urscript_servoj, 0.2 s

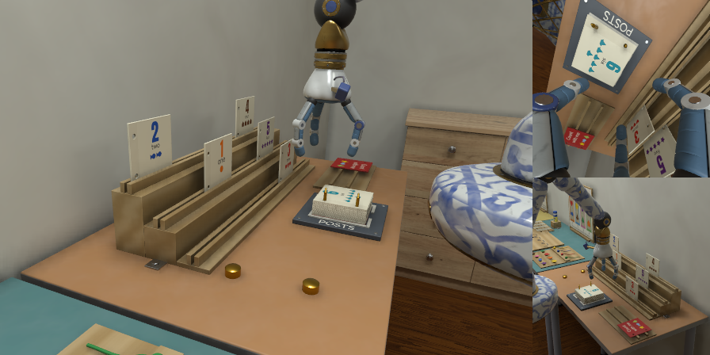R joints 15 19 13 121 -6 40 2, 438 -28 129, 0 0 -100, 100 -1 0, 100, tips 0 -58 146, 50 29 146, -50 29 147. Torso joints 498. Base. Camera 277 701 301, 34 -89 -31, -93 -37 5
servoj([0.2688, 0.3378, 0.2218, 2.1148, -0.1118, 0.7007, 0.0350])
rq_move(76)
set_thumb([0.000, -0.058, 0.146])
set_index([0.050, 0.029, 0.146])
set_middle([-0.050, 0.029, 0.147])
set_torso([0.498])
set_base([0.000, 0.000, 0.0000])

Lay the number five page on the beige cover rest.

servoj([0.3271, 0.4060, 0.2409, 1.9021, -0.1268, 0.8494, -0.0125])
rq_move(108)
set_thumb([0.000, -0.054, 0.146])
set_index([0.039, 0.023, 0.146])
set_middle([-0.039, 0.023, 0.147])
